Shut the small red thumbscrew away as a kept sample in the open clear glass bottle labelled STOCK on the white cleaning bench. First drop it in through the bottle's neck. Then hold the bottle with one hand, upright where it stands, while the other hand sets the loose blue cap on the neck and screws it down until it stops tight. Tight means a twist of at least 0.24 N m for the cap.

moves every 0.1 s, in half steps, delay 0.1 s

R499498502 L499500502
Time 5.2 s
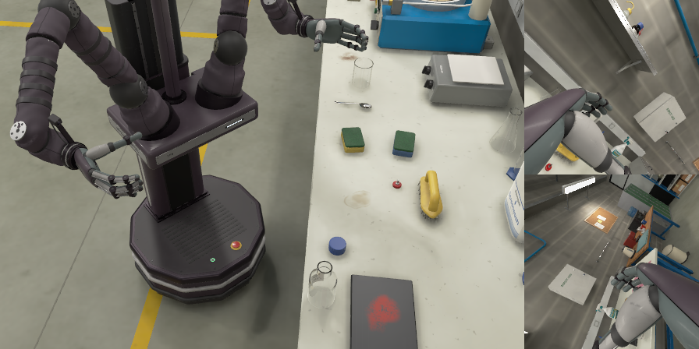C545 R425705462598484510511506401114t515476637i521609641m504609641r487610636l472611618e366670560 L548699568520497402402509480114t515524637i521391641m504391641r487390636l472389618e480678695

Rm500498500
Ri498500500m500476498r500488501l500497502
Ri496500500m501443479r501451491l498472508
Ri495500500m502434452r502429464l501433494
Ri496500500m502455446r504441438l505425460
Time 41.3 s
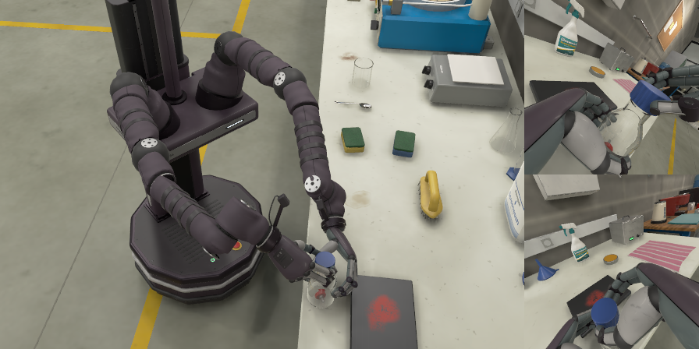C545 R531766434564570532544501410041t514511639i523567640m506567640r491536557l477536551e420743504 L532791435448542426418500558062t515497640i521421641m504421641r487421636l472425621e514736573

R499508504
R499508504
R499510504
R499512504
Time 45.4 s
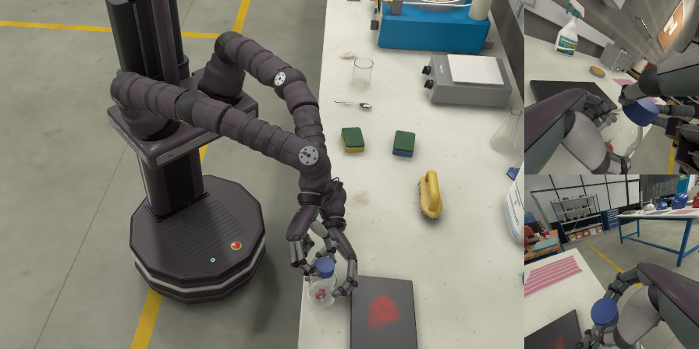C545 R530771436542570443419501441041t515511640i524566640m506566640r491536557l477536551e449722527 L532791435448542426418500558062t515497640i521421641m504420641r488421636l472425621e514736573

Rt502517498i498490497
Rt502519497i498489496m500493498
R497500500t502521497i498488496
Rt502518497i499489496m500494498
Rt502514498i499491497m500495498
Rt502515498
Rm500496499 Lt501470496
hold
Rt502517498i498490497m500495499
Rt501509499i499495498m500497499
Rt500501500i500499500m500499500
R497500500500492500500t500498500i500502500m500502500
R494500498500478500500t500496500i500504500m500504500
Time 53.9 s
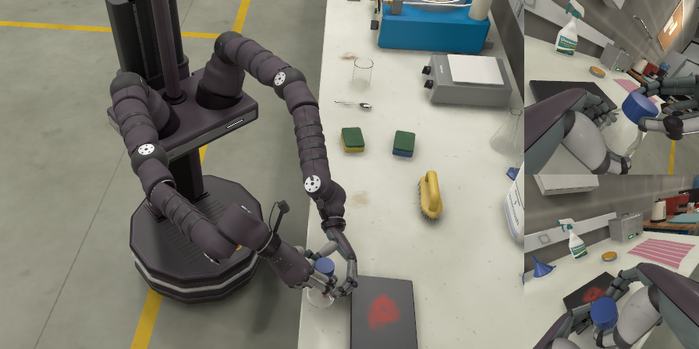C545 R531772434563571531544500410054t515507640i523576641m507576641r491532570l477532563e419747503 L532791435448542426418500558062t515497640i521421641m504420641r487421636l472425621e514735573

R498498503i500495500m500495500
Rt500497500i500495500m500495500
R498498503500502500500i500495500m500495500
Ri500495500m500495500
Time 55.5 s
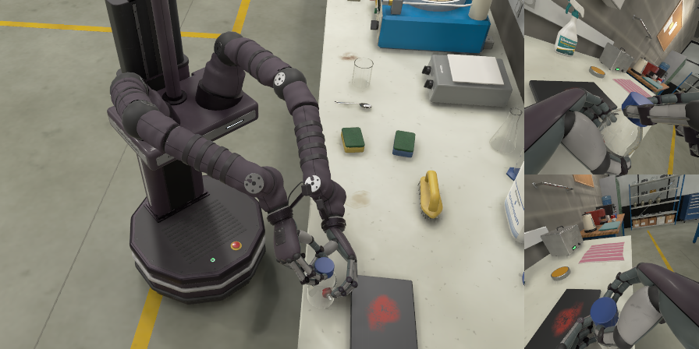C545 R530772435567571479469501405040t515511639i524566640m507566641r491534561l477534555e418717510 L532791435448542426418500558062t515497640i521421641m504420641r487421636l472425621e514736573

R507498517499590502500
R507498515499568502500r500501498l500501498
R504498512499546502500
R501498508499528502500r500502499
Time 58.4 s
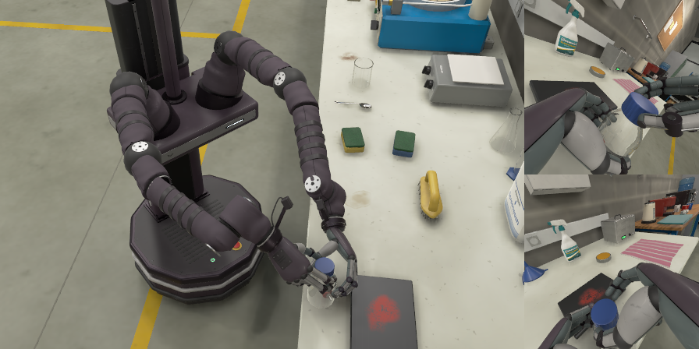C545 R531771434564572528539501408055t515507640i524577641m507578641r491532570l478532563e415744502 L532791435448543426418500558062t515497640i521421641m504420641r488421636l472425621e514735573

hold
R499498504500498500500
hold
L498498503
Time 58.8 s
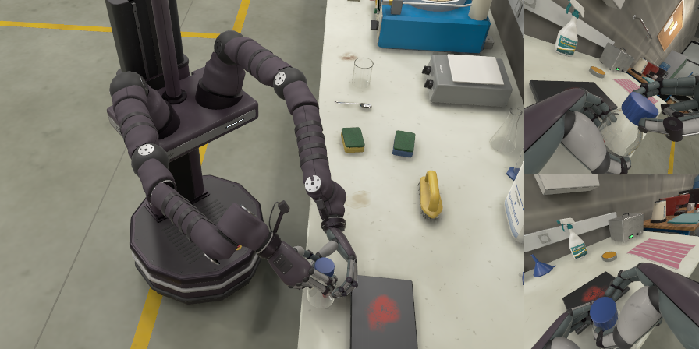C545 R531772434563571531544500410055t515507640i524577641m507578641r491532570l478532563e420747504 L532791435448542426418500558062t515497640i521421641m504420641r488421636l472425621e515735573

Rt500502500i500497500m500497500
Rt500504500i500494500m500494500 Lt500471496
Rt500504500
R499498504500502500500t500503500i500494500m500494500
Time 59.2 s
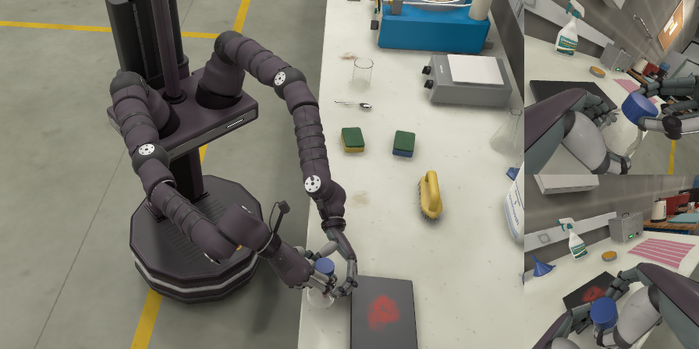C545 R531772434563571531544501410049t515509640i524573641m507573641r491532570l478532563e420747504 L532791435448542426418500558062t515497640i521421641m504420641r488421636l472425621e515735573

Rt500498500i500494500m500494500 L499498504
Rt500497500i500494500m500494500
Ri500494500m500494500
R498498506500502500500i500500499m500494500
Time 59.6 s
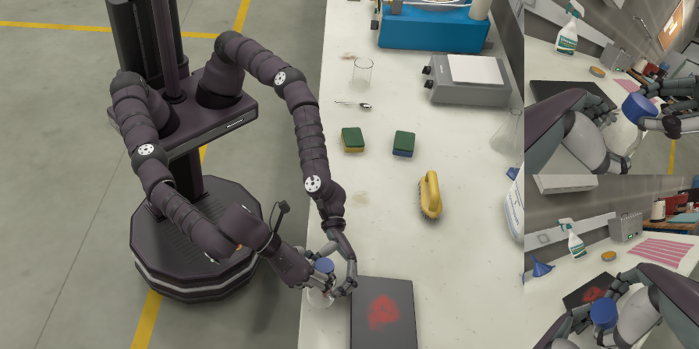C545 R531772434563571531543501410044t515508640i524567641m507567641r491532570l478532563e419747503 L532791435448542426418500558062t515497640i521421641m504420641r488421636l472425621e515735573

R498498506t500505500i499497499m500498499
R497498508500514500500t501513499i499494498m499495497r500501497l500500497
R497496508500528500500t501519498i499490498m499492496r500500496
R496496512497544500500t501518498i499490497m499490496r500500496l500500497e445440488
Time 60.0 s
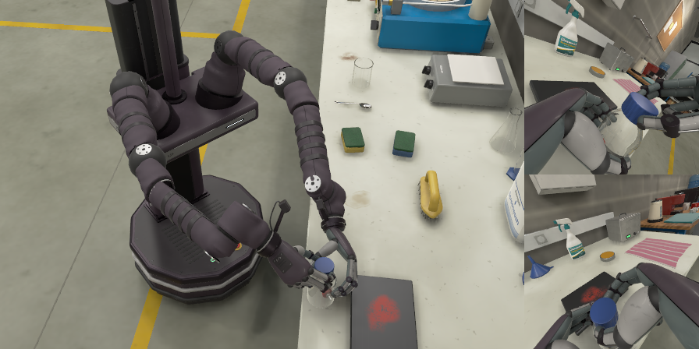C545 R531772434564571529540501408041t515510640i524566641m506565641r491533568l478532561e418747503 L532791435448542426418500558062t515497640i521421641m504420641r488421636l472425621e515735573

R497498515497554500500t501519497i499488496m500489496r500501496l500501497e458406500
R496498517498560499500t502519497r500501496l500501497
R496500517500564500500l500501497
R495500514500566500500i498488497r500501497l500501497
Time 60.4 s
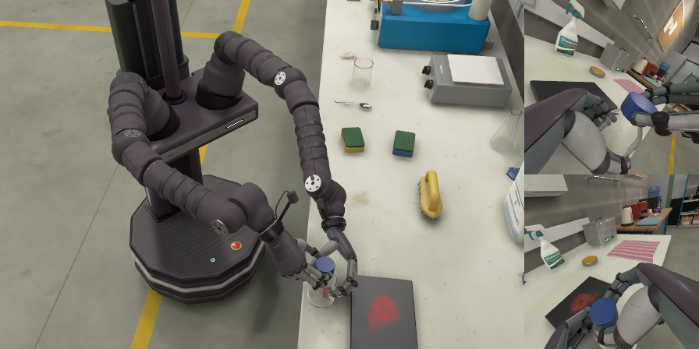C545 R531772435570571508511500401040t514510639i524565641m507565641r491533563l478533557e410734502 L532791435448542426418500558062t515497640i521421641m504420641r488421636l472425621e515735574

R498500513500568500500
R500500514500576500500r500501497l500501497
R503498517499586502500
R507498517499592502500r500501498l499501498
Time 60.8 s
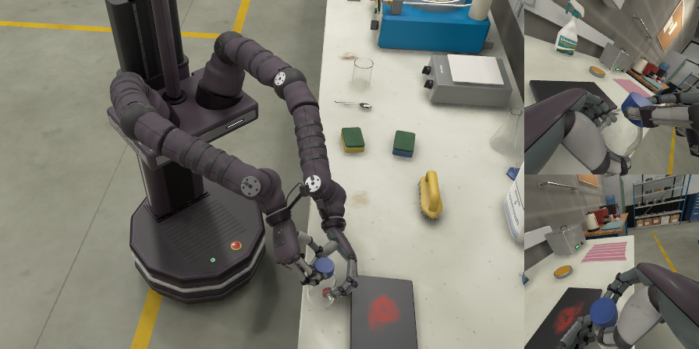C545 R530772435568571481472501404039t515510640i524565641m507565641r491534559l478534554e417717509 L532791435448542426418500558062t515497640i521421641m504420641r488421636l472425621e515736573

R510496517499594502500
R508498516499586502500r499502499l499501499
R507498515499572502500
R504498512499548502500 L498498503
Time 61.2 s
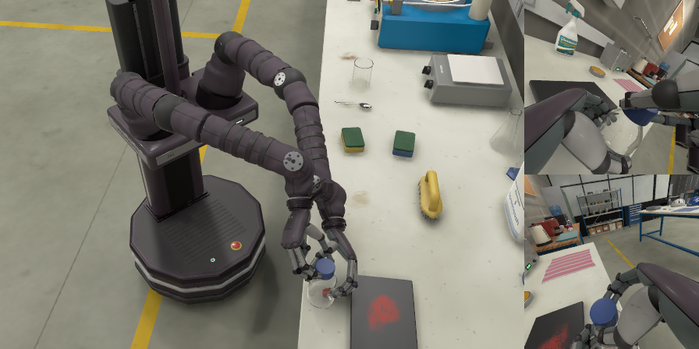C545 R530772435551571451430501429039t515510640i524565641m506564641r491536558l477535552e436718519 L532791435448542426418500558062t516497640i521421641m504420641r488421636l472425621e514736573

hold
R498498506
hold
hold
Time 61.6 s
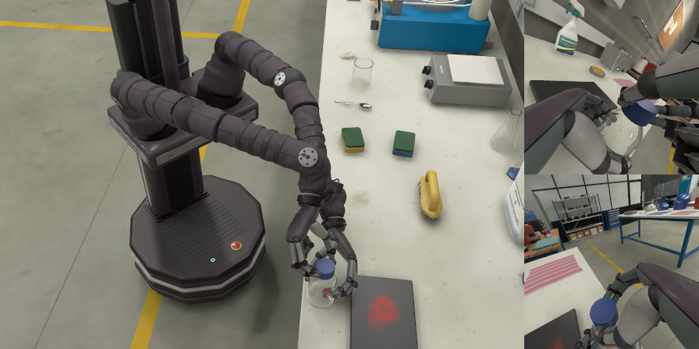C545 R530772435542571444420500440039t514510640i524565641m506565641r490537558l477535552e447725524 L532791435448542426418500558062t516497640i521421641m504420641r488421636l472425621e514736573

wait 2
Rt501511499i499493498m500495498
R498498503500496500500t500501500i500499500m500499500
R497498500500482500500t500498500i500502500m500502500
R495498497500466500500t500496500i500504500m500504500
R493500493500442500500t500492499i500513499m500512499r500499502l500499502
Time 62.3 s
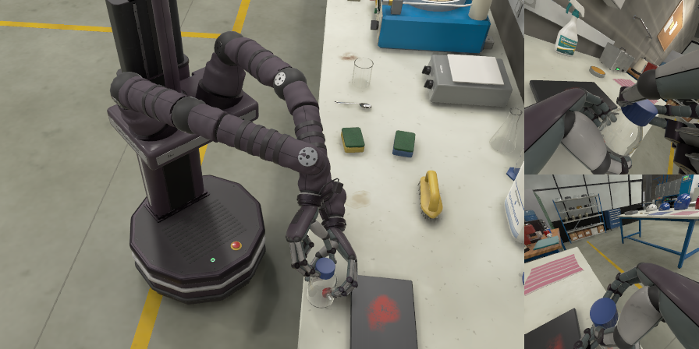C545 R530772436543571445421500438042t514509640i524566641m507566641r490537558l477535552e446724524 L532791435448542426418500558062t516497640i521421641m504420641r488421636l472425621e514736573

R490500490500424500500m500513499r501497507l501498505
R490500490502412501500t501500500i500507500m500508500r501496508l501498505
R490498490503408500500t500505500m500501500r501497508l501499506
R494496491501412498500r500499505l500499505
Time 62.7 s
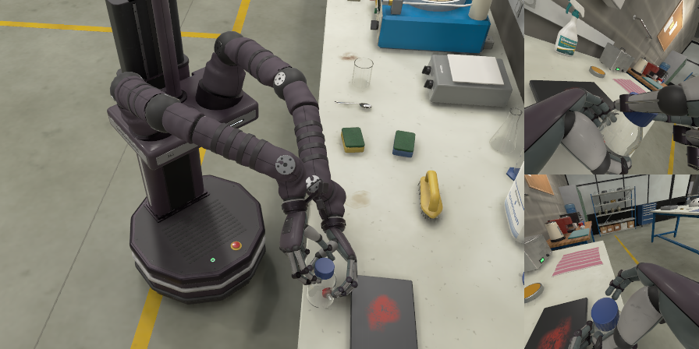C545 R530773435560572464449500414062t515502639i524578641m507579640r491533564l477533556e429716515 L532791435448542426418500558062t516497640i521421641m504420641r488421636l472425621e514736573

R496494492500420497500t500502500r500500504l500499504
R499494492500426497500l500499503 L500498503
R500494490500432497500
R500494486500434497500e478632462
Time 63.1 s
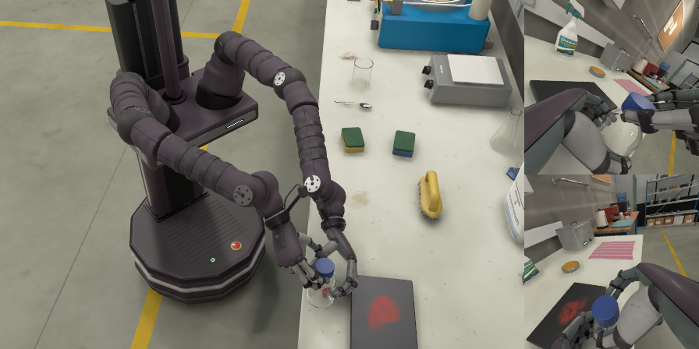C545 R531773435569572496493501400056t515507639i524578641m507577640r491532570l478532562e414721507 L532791435448542426418500558062t516497640i521421641m504420641r488421636l472425621e514736573

R499494484501436496500e509636477
R498496486501438496500e548622495
R497500490501446496500
R500504497500464497500
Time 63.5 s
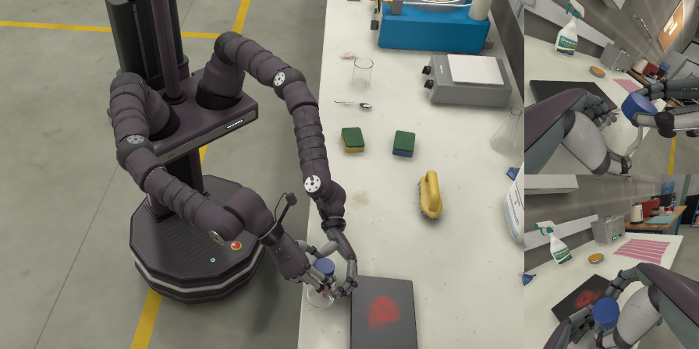C545 R531771434566572521529501404056t515507639i524578641m507577640r491532570l478532563e413741502 L532791435448542426418500558062t516497640i521421641m504420641r488421636l472425621e514736573

R499504502500482497500
R499500504
hold
hold
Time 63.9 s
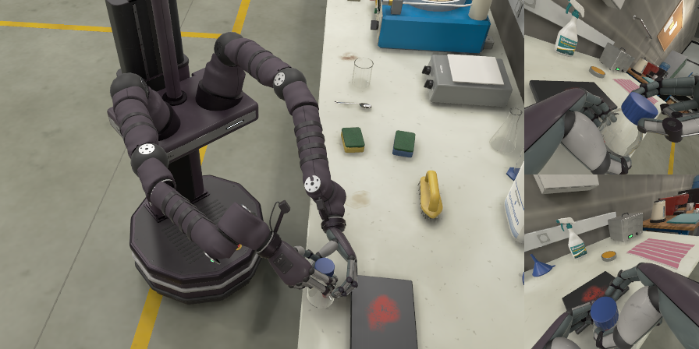C545 R531772434563571531544500410056t515507639i524578641m507577640r491532570l478532563e419747503 L532791435448543426418500558062t516497640i521421641m504420641r488421636l472425621e514736573

hold
hold
Lt498471496r500504500
R501498506
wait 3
Rt500501500i500497499m500498500
Rt500504500i500494499m500495500
hold
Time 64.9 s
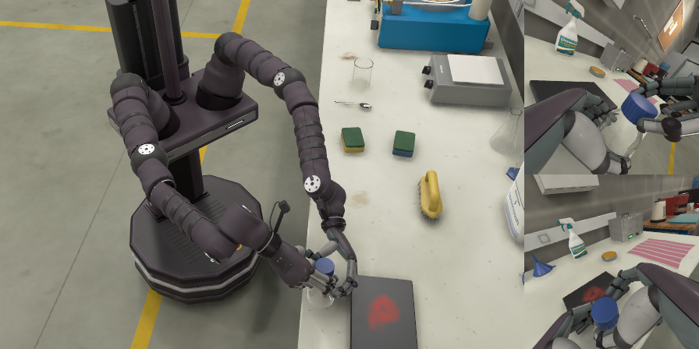C545 R531772434563571531544500410055t515507639i524577641m507577640r491532570l478532563e419747503 L532791435448542426418500558062t515497640i521421641m504420641r488421636l472425621e514736573

R499498504500502500500t500503500i500495500m500495500
Rt500502500i500496500m500496500
Rt500502500i500496500m500496500
R498496503t500497500i500496500m500496500
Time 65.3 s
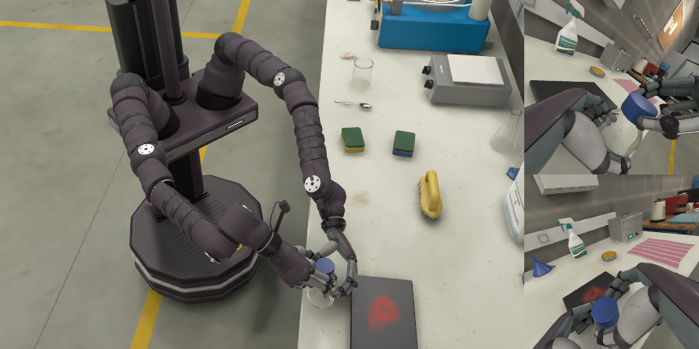C545 R531772434563571531543500410045t515510639i524570640m507570640r491532570l478532563e419747503 L532791435448542426418500558062t515497640i521421641m504420641r488421636l472425621e514736573

R498496503500504500500i499500500m500495500
R497496508500518500500t500504500i499499500m500499500
R497496510500534500500t500512499i499496499m500497498r500500498l500500498
R497496515500548500500t501519498i499492498m499494497r500500496l500500497
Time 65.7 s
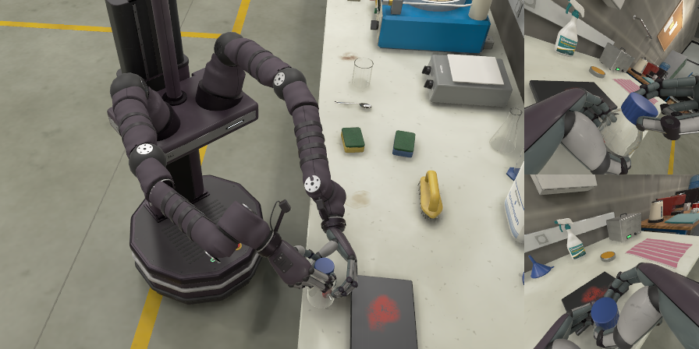C545 R531772434564571529540501409045t515509639i524569640m507567641r491532570l478532563e417746503 L532791435448542426418500558062t515497640i521421641m504420641r488421636l472425621e514736573

R495498514499556502500t502518497i499491497m499491496
R496500517499560502500t502518497i499489497m499489496r500500496l500501497
R496500517500564500500m500489497r500501496l500501497
R497500515500566500500t502517498l500501497
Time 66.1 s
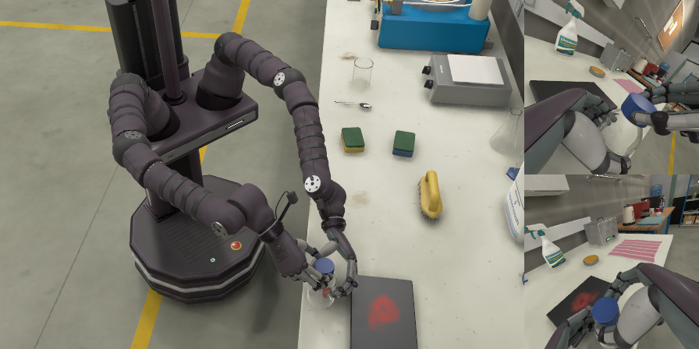C545 R531772435569572509513500401040t515513639i524568640m506568640r491533566l478532559e410733503 L532791435448543426418500558062t515497640i521421641m504420641r488421636l472425621e514736573

R498500513500570500500r500501497l500501497 L500498503
R500500514499580502500r500501497l500501497
R503500517499588502500
R504498518499594502500r500501497l500501497
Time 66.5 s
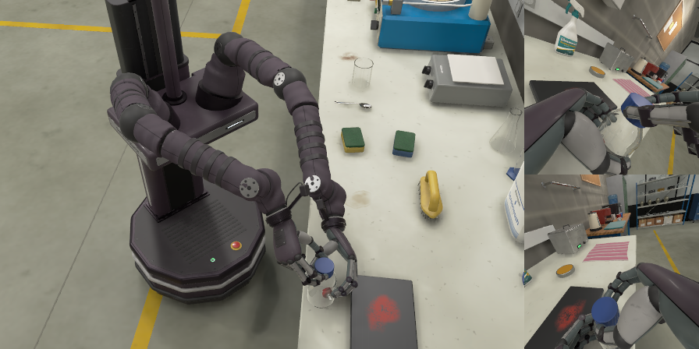C545 R530772435568571483475501403040t516512639i524568640m507567640r491534561l478534555e418717510 L532791435448542426418500558062t515497640i521421641m504420641r488420636l472425621e514736573

R507498517499592502500
R506498516499582502500
R504498515499564502500t501520497m500492497r499502499l499501499
R502498511499540502500 L498498503t500471496r501505499
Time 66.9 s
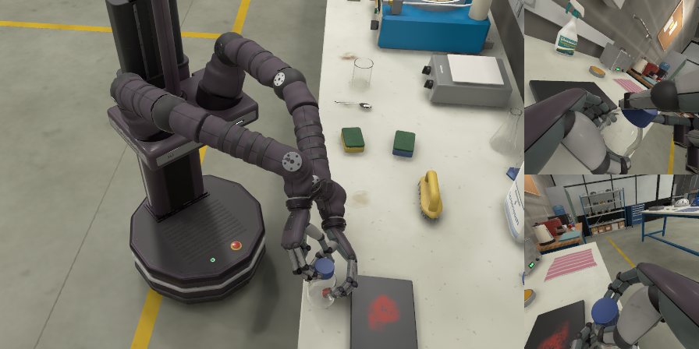C545 R531772435551571452432500427040t515511640i524567640m506566640r491535558l478535552e438720520 L532791435448542426418500558062t515497640i521421641m504420641r488420636l472425621e514736573

hold
R498498506500508500500
hold
hold
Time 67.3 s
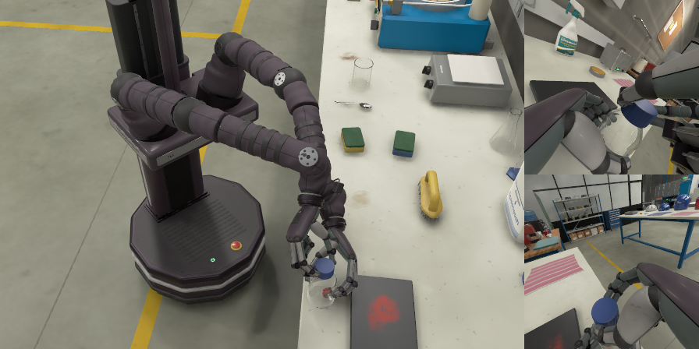C545 R531772436542571444420500440040t515512640i524567640m507567640r490537558l477536552e447725524 L532791435448542426418500558062t515497640i521421641m504420641r488421636l472425621e514736573

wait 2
L499498502
R494498501
hold
Lt501471497m499512497
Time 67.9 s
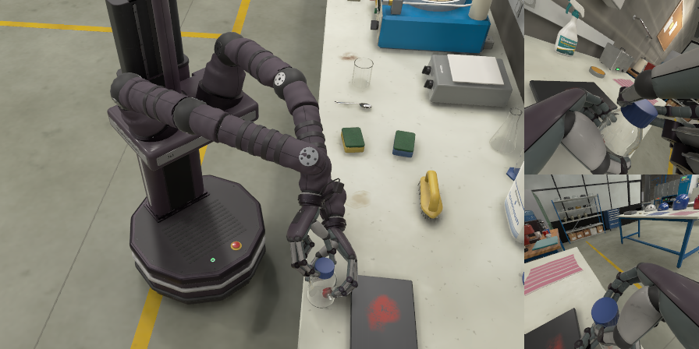C545 R531772436542571444420500440040t515512640i524567640m507567640r490537558l477536552e447726525 L532791435448542426418500558062t515497640i521421641m504420641r488421636l472425621e514736573

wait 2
Rt500513498i499494498m500495498
R496498502500496500500t500503500i500499500m500499500
R496498499500484500500t500498500i500502500m500502500
R492498497500466500500t500497500i500504500m500504500
R490498493500442500500t500494500i500508500m500509500r500499501l500499501
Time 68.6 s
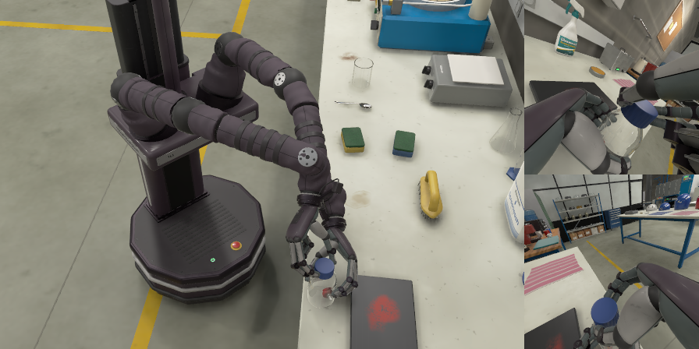C545 R530772436543571445421500438043t516510640i524568640m507567640r490537558l477536552e446724524 L532791435448542426418500558062t515498640i521421641m503421640r488421636l472425621e514736573

R490498490500424500500t499494500i500508500m500509500r500498506l501498505
R490498490500410500500r501496508l501497507
R493498493501406498500t499502500r501497508l501497507
R495496494501412498500r501498506l500499505
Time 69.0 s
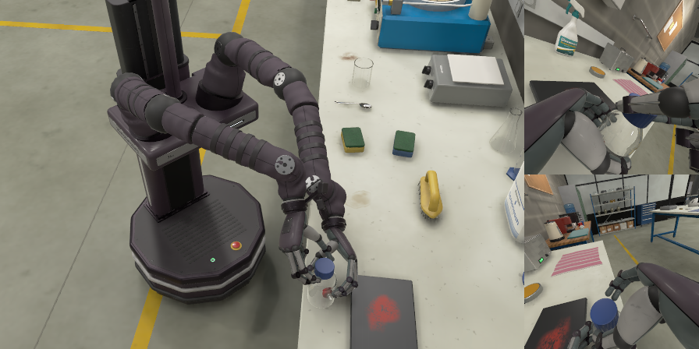C545 R530773435560572464449500414059t515503640i524576640m507577640r491534563l478533556e429716515 L532791435448542426418500558062t515498640i521421641m503421640r488421636l472425621e514736573

R497496493501420498500r500499504l500499504
R499494492500426497500l500500502
R501494488500432497500l500500501
R500490486498434496500r500500501
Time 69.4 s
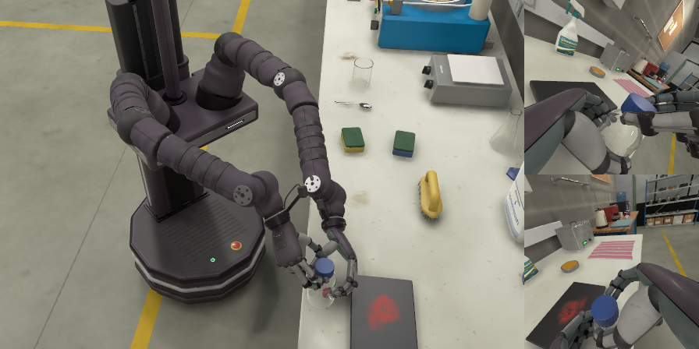C545 R531773436569573496493501400056t515506640i524577640m507578640r491532569l478532562e413722507 L532791435448542426418500558062t515498640i521421641m503421640r488421636l472425621e514736573

R500492486499436494500
R499494487501438496500 L499498504
R498500489501446496500
R500502497500462497500
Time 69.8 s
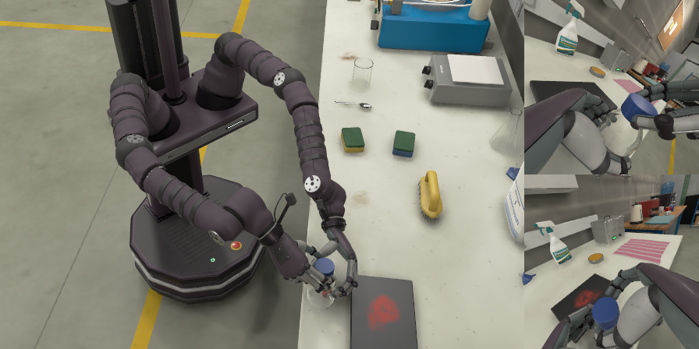C545 R531772434566572521529501404056t515507640i524577640m507578640r491532570l478532562e412740502 L532791435448543426418500558062t515498640i521421641m503421640r488421636l472425621e514736573

hold
hold
R498498503
L498498503
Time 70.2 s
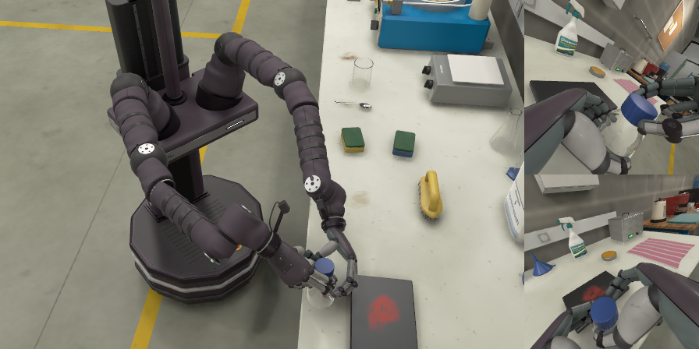C545 R531772434563571531544501410056t515507640i524577640m507578640r491532570l478532562e419747503 L532791435448542426418500558062t515498640i521421641m503421640r488421636l472425621e514736573

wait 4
R501496506
L500498503
hold
hold
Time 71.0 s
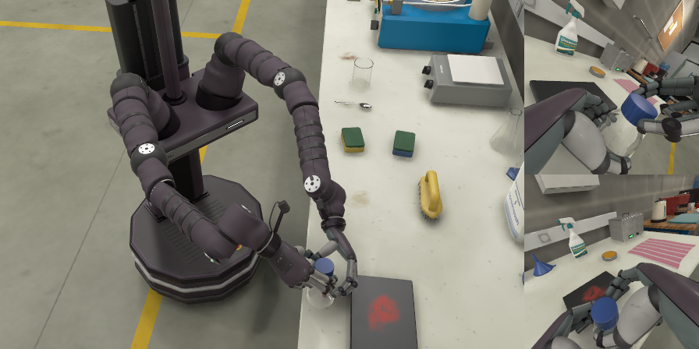C545 R531772434563571531544500410056t515507640i524577640m507578640r491532570l478532562e419747503 L532791435448542426418500558062t515498640i521421641m503421640r488421636l472425621e514736573

Rt500502500i500498500m499498500
R499498504500502500500t500505500i500495500m499495500 Lt502470496i500517497m501511497r500504500
Rm500495500
Ri500495500m500495500
R498498503500502500500i500496500m500495500
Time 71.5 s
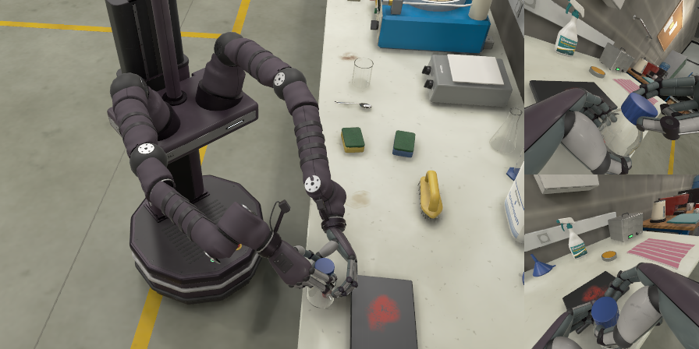C545 R531772434563571531544500410047t515511640i524572640m506573640r491532570l478532562e419747503 L532791435448543426418500558062t516498640i521421641m504421640r488421636l472425621e514736573

Rt500501500i500496500m500495500
Rt500497500i500495500m500495500
R499498504500504500500t500499500i499500500m500499500
R498496506500520500500t501508499i499498499m500498499r500501499l500500499
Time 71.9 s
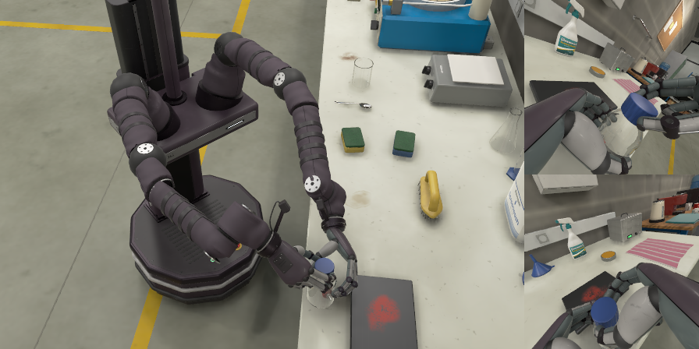C545 R531772434563571530543501410044t515510640i524568641m506568641r491532570l478532562e418747503 L532791435448543426418500558062t516498640i521421641m504421640r488421636l472425621e514736573

R497496510500536500500t501515498i499495498m500495497r500500496l500500497
R497496515500550500500t501519497i499491498m500492497
R496498517498558499500t502517498m500491497r500500496l500501497
R496498517498562499500t502518498i499489498m500489497r500501496l500501497 Lt500470496
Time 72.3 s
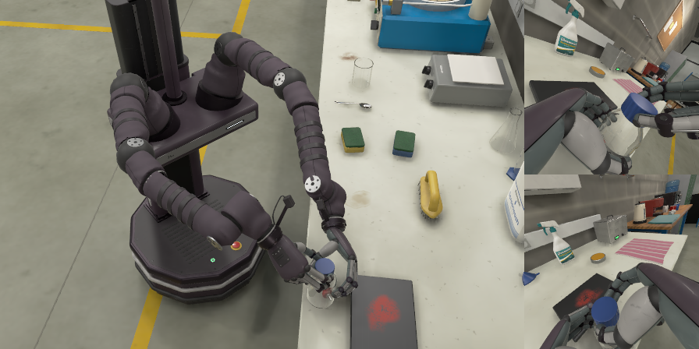C545 R531772434568571517524501403040t514513639i523568640m506568640r491532566l478532560e411741502 L532791435448543426418500558062t516497640i521421641m504421640r488421636l472425621e514736573

R497500515500564500500l500501497
R497500515500568500500t502518497r500501497l500501497e552406544
R498500513500572500500m499490497r500501497l500501497
R501498513499574502500
